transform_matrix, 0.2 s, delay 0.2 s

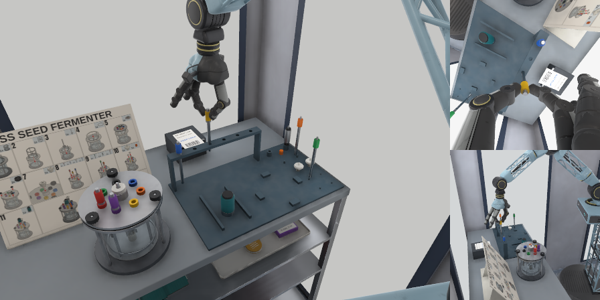R 809 210 259, 4 4 -100, 70 71 6, 12, tips 0 -19 175, 30 108 170, 0 16 178, -30 108 170. Camera 2 285 690, 81 -12 -58, -16 -99 -1
matrix: -0.711 0.702 0.038 0.809 0.703 0.710 0.043 0.210 0.003 0.058 -0.998 0.259; gripper: 0.012; thumb: 0.000 -0.019 0.175; index: 0.030 0.108 0.170; middle: 0.000 0.016 0.178; ring: -0.030 0.108 0.170

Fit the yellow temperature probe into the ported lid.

matrix: -0.584 0.811 0.038 0.763 0.812 0.583 0.031 0.245 0.003 0.049 -0.999 0.312; gripper: 0.000; thumb: 0.000 -0.005 0.171; index: 0.030 0.099 0.175; middle: 0.000 -0.005 0.168; ring: -0.030 0.101 0.174
